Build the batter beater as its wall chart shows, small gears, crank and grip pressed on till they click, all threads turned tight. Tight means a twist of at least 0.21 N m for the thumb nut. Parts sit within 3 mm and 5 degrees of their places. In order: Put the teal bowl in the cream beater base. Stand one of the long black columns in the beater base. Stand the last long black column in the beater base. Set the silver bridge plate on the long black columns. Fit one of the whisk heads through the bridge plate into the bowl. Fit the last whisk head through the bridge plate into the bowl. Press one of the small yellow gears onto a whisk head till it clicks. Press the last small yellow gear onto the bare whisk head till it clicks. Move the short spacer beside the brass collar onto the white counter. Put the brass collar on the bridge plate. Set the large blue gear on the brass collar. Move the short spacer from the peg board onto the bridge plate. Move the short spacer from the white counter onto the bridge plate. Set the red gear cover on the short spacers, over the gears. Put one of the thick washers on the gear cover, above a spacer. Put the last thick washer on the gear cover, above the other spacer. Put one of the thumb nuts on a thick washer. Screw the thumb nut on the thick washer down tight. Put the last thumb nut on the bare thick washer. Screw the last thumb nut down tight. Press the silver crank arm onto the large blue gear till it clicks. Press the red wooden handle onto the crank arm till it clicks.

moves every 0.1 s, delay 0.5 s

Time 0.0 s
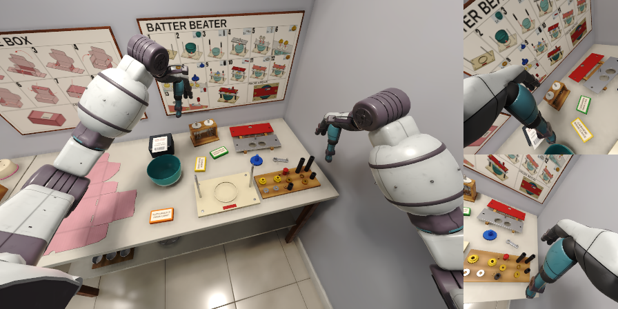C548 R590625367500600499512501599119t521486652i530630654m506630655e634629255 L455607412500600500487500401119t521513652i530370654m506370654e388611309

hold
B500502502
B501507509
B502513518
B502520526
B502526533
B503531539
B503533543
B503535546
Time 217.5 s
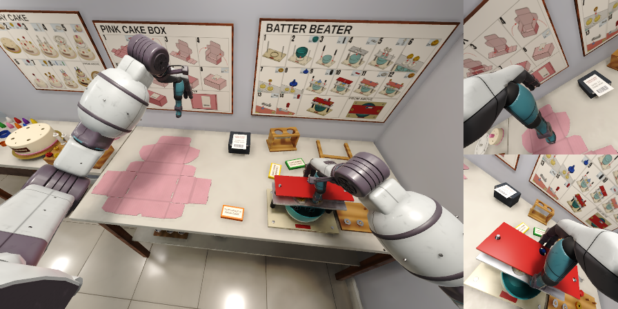C548 R577650336502600498511502599084t520504653i534608655m509608654e643630225 L455607412500600500487500401119t521513652i530370654m506370654e388611309

hold
Ri500501500m500501500
Rt500500501i500501500m500501500
Rt500498500i500503500m500503500
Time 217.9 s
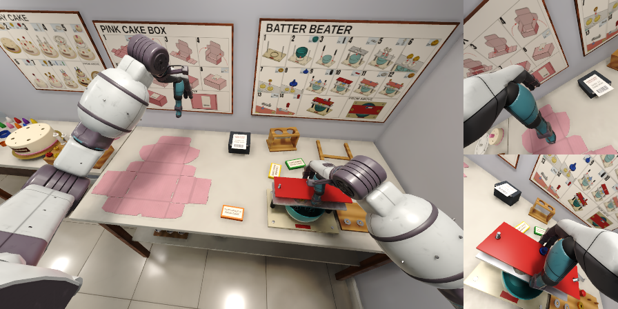C548 R577653336502600498511502599085t520503653i534608655m509609655e643631224 L455607412500600500487500401119t521513652i530370654m506370654e388611309

Rt500494500i500509500m500509500
Rt501494500
Rt501497500
hold
Rt501502500
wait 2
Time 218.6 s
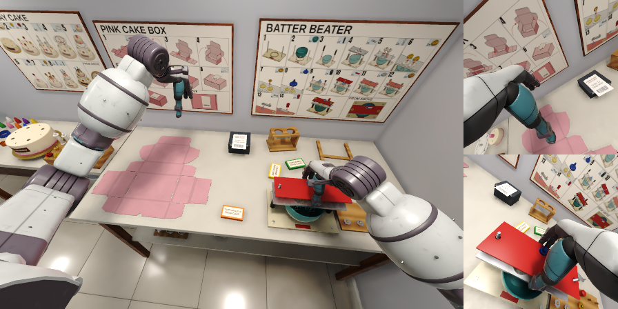C548 R577653336502600498511502599099t520497653i534616655m509616655e643631224 L455607412500600500487500401119t521513652i530370654m506370654e388611309

hold
R500494500
R500487500
R500483500
R500484500
R500486500
R500488500
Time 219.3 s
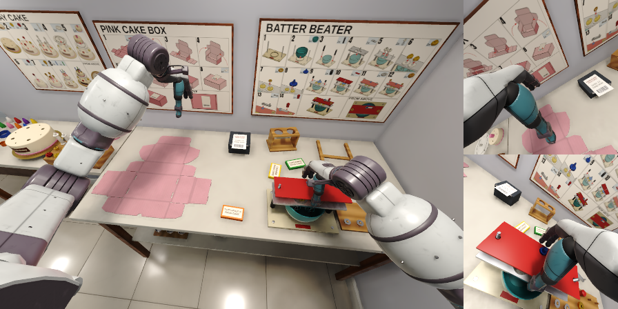C548 R577652336502600498511502599101t521497654i534619655m509619654e643631224 L455607412500600500487500401119t521513652i530370654m506370654e388611309

R500491500
R500495500
R500498500
R500499500
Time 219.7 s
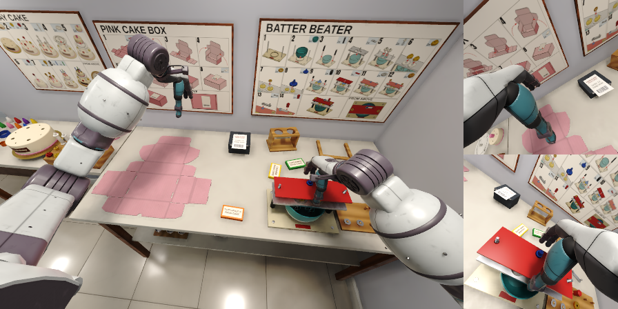C548 R577645336502600498511501599101t521497654i534619655m509619654e644629227 L455607412500600500487500401119t521513652i530370654m506370654e388611309

hold
hold
hold
Rt500499500i498502500m499493499
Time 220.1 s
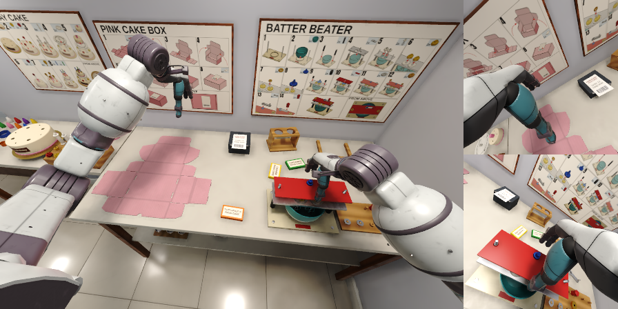C548 R578643336502600498511502599101t521497654i534619655m509619654e644629229 L455607412500600500487500401119t521513652i530370654m506370654e388611309

Rt500495500i494505500m498467490
Rt500492499i492508499m498443465
Rt500491498i492508498m500448446
Ri493505498
Ri497502499m500492476
Ri498501500m501497491
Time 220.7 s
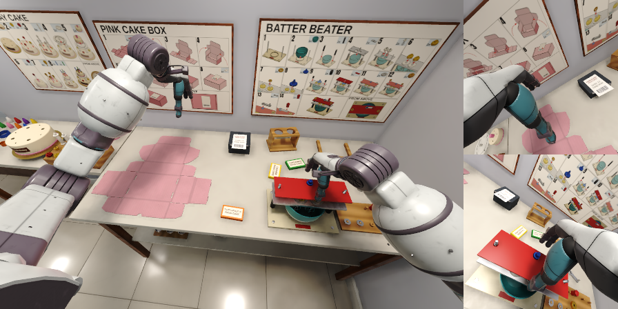C548 R578643336502600498511502599099t521495654i531622655m508607652e644629229 L455607412500600500487500401119t521513652i530370654m506370654e388611309

Rm501499495
Rm501500497
R500497500t500509502i499489502
R500491500t500512502i500486502
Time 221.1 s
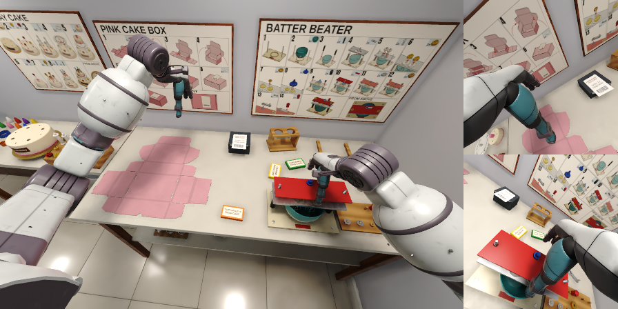C548 R578643336502600498511502599085t521487652i522629653m508555598e644629229 L455607412500600500487500401119t521513652i530370654m506370654e388611309

R501484499t500514501i500486501
R504478498t500512500i500489500
R509475497t500510500i500490500
R514475496t500510500i500489497
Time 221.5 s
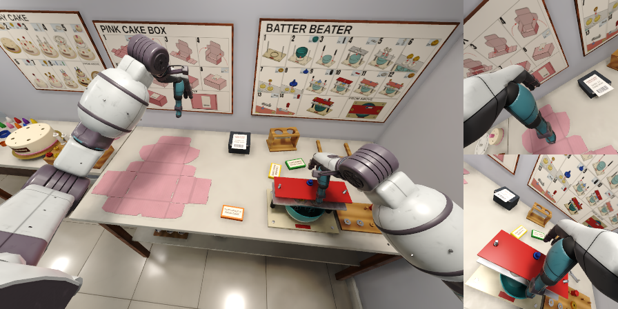C548 R578642336502600498511502599082t521488652i521627653m509554593e644629229 L455607412500600500487500401119t521513652i530370654m506370654e388611309

R520480493t501509497i501489491
R529491490t501510490i502490486
R534502488500500501500t502510484i503492484
R536509487t502509484i502492490e521476456
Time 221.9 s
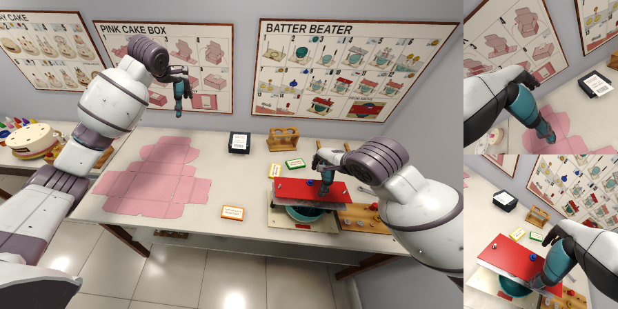C548 R579634335502600498511501599057t521505653i521609655m509554593e646626231 L455607412500600500487500401119t521513652i530370654m506370654e388611309

R535512487501500500500t501507489i501497495
R535515488t500506495i500497499
R534518488i501496500
R534518489i500497500
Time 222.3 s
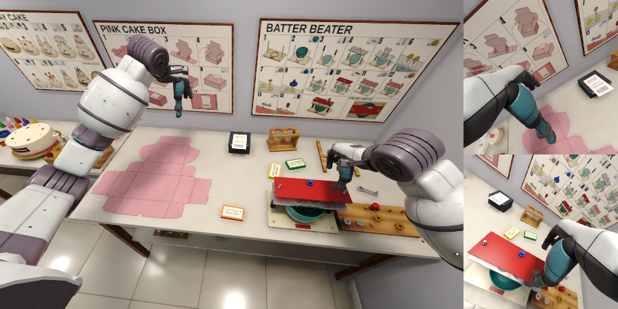C548 R590630332501600498511502599035t523519644i524594640m509554593e653618222 L455607412500600500487500401119t521513652i530370654m506370654e388611309

R532518490501500500500i500498500
R528522490t500501500
R523525491t500502499i500497499m500500499
R519526494500501500500t500501500i500499500m499500500
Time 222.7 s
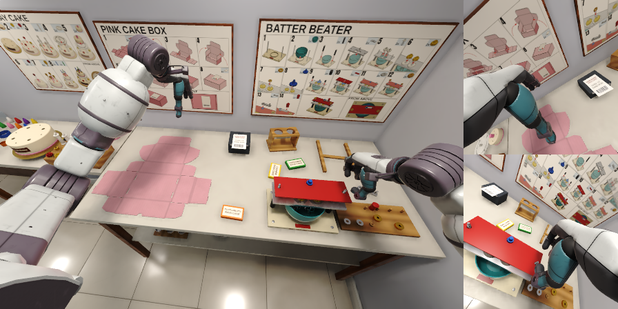C548 R605636327501600499511501599024t524527633i525589635m509554593e659609205 L455607412500600500487500401119t521513652i530370654m506370654e388611309

R515527496t500501500i500501500m500500501
R511528496m500500501
R507528497i500501500
R504528498
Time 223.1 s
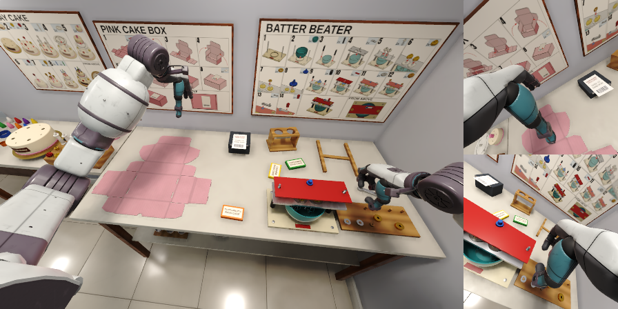C548 R617645322500600500511500599021t524528633i525586635m509554593e658607191 L455607412500600500487500401119t521513652i530370654m506370654e388611309

R502529500
R501529500
R500529500
R500528500
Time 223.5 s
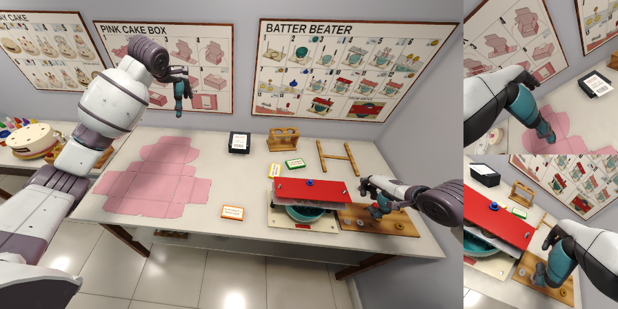C548 R622656321500600500511500599021t524529633i525587635m508554593e655610186 L455607412500600500487500401119t521513652i530370654m506370654e388611309

R500527500
R500525500
R500522500
R500517500
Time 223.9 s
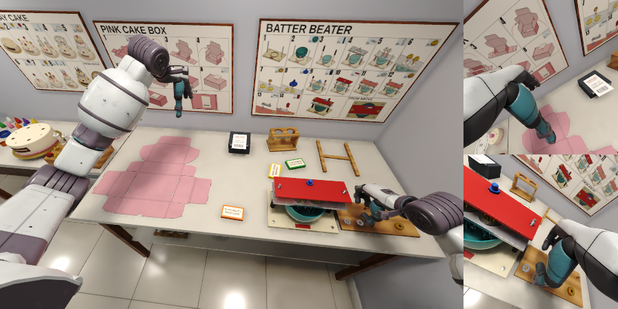C548 R623669320500600499511500599021t524530633i525587635m508554593e651615184 L455607412500600500487500401119t521513652i530370654m506370654e388611309

R500514500
R500511500
R500509500
R500507500
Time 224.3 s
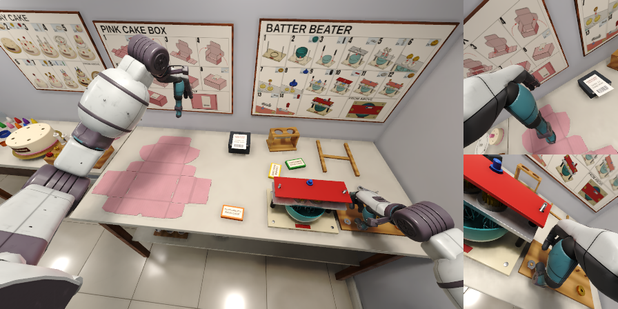C548 R623679320500600500512500599021t524530633i525587635m508554593e648620183 L455607412500600500487500401119t521513652i530370654m506370654e388611309

R500505499
hold
hold
hold
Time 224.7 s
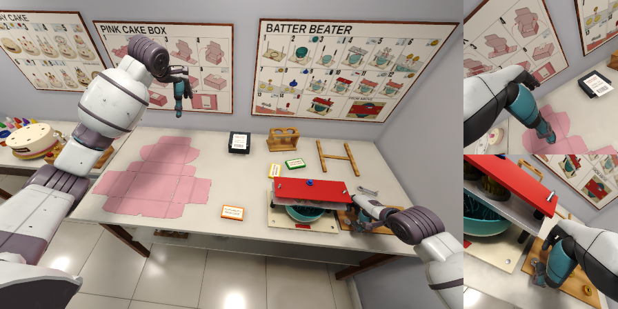C548 R623684321500600500511500599021t524530633i525587635m508554593e646622183 L455607412500600500487500401119t521513652i530370654m506370654e388611309

hold
hold
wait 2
R500505500
R500509500
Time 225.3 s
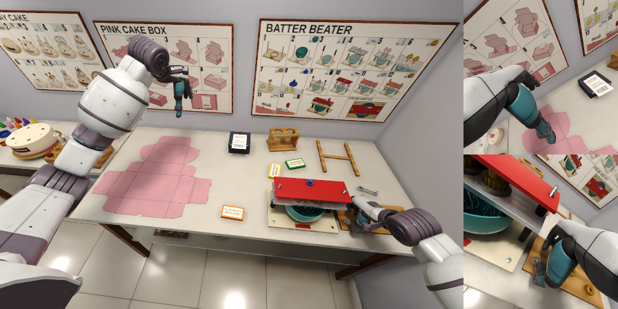C548 R623685320500600500512500599021t524530633i525587635m508554593e646622183 L455607412500600500487500401119t521513652i530370654m506370654e388611309

R500511500
R501509500
R501508500
R500505500
R500502500
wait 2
